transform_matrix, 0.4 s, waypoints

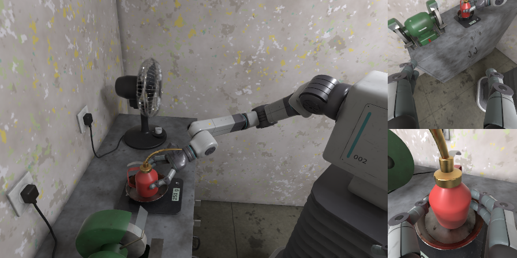R 509 -566 990, 90 -27 -34, -28 -96 0, 69, tips 0 -47 145, 12 39 147, -12 39 146. L 455 63 1188, 28 -70 -66, -96 -20 -19, 126, tips 0 75 145, 12 -74 147, -12 -74 147. Camera 847 -21 1610, -59 -59 -55, -73 68 5
right matrix: 0.326 -0.284 0.902 0.509 -0.099 -0.959 -0.266 -0.566 0.940 -0.002 -0.341 0.990; gripper: 0.069; thumb: 0.000 -0.047 0.145; index: 0.012 0.039 0.147; middle: -0.012 0.039 0.146
left matrix: -0.004 -0.961 0.275 0.455 -0.685 -0.198 -0.701 0.063 0.728 -0.191 -0.658 1.188; gripper: 0.126; thumb: 0.000 0.075 0.145; index: 0.012 -0.074 0.147; middle: -0.012 -0.074 0.147

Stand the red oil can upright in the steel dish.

right matrix: 0.326 -0.284 0.902 0.508 -0.099 -0.959 -0.266 -0.566 0.940 -0.003 -0.341 0.991; gripper: 0.073; thumb: 0.000 -0.049 0.145; index: 0.012 0.042 0.147; middle: -0.012 0.041 0.147
left matrix: -0.005 -0.961 0.276 0.455 -0.684 -0.198 -0.702 0.063 0.729 -0.192 -0.657 1.188
